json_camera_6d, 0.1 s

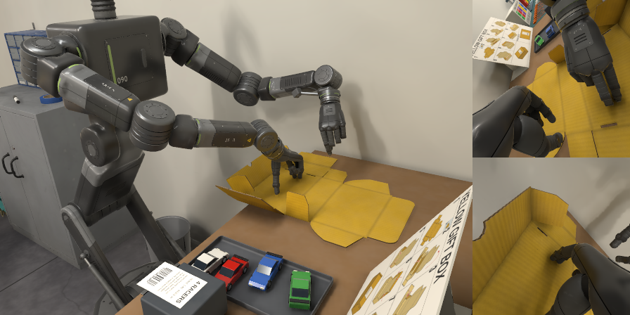R 160 78 1195, 19 92 33, 62 -38 69, 96, tips 15 -13 122, 23 103 125, 6 107 125, -10 40 67, -21 39 60. L 290 -27 1185, 22 90 37, 26 -42 87, 8, tips 15 -30 125, 15 -63 126, 6 -43 74, -10 -40 66, -21 -39 60. Base. Camera 1390, -5 -91 -41
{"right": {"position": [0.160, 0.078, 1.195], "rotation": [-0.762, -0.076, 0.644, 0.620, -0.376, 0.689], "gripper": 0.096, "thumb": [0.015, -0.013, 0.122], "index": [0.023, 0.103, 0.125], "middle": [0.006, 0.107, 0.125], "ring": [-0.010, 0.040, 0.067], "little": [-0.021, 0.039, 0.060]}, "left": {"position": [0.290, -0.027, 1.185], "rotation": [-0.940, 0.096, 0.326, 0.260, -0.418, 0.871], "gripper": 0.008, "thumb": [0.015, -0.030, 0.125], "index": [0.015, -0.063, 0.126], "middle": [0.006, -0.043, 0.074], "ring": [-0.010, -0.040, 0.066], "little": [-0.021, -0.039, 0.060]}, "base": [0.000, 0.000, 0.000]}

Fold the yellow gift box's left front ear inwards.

{"right": {"position": [0.158, 0.090, 1.197], "rotation": [-0.760, -0.079, 0.645, 0.625, -0.361, 0.692], "gripper": 0.087, "thumb": [0.017, -0.008, 0.123], "index": [0.023, 0.091, 0.128], "middle": [0.006, 0.103, 0.126], "ring": [-0.010, 0.040, 0.066], "little": [-0.021, 0.039, 0.059]}, "left": {"position": [0.301, -0.020, 1.180], "rotation": [-0.869, 0.061, 0.491, 0.431, -0.393, 0.812], "gripper": 0.008, "thumb": [0.015, -0.031, 0.124], "index": [0.015, -0.064, 0.126], "middle": [0.006, -0.044, 0.074], "ring": [-0.010, -0.040, 0.066], "little": [-0.021, -0.039, 0.060]}, "base": [0.000, 0.000, 0.000]}
